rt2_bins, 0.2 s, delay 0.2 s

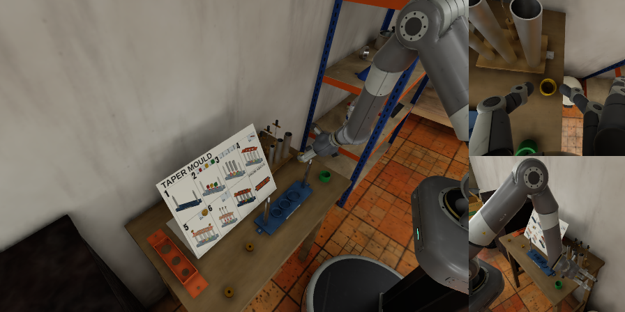R 500 -316 57, 56 -24 -80, -31 -95 7, 49, tips 0 -37 176, 30 123 159, 0 35 178, -30 123 159. Base. Camera 449 552 822, 30 -65 -69, -91 -41 -1

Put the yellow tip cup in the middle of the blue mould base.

0 129 127 124 128 128 128 187 128 132 128 128 128 128 128 123 127 128 128 128 128 128 128
